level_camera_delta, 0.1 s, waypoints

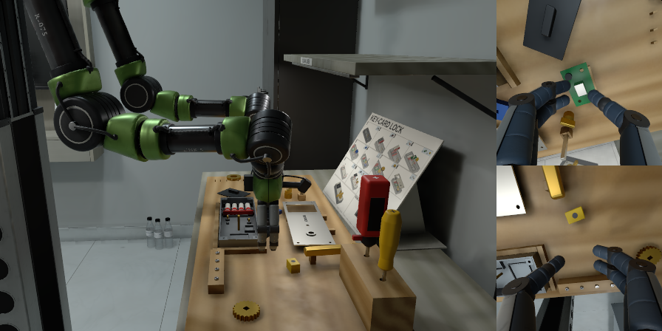R 36 372 787, 0 100 1, 1 1 -100, 39, tips 0 -29 146, 12 27 147, -12 27 147. L 53 396 1275, 0 100 1, 37 0 93, 24, tips 0 21 145, 12 -20 146, -12 -20 146. Base. Camera 465, 0 27 96, 100 0 0

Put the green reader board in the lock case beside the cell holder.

R499501500500502500499t500500500i500499500m500501499 L501499501500500500501t500500500i500499501m500499501 B500501501
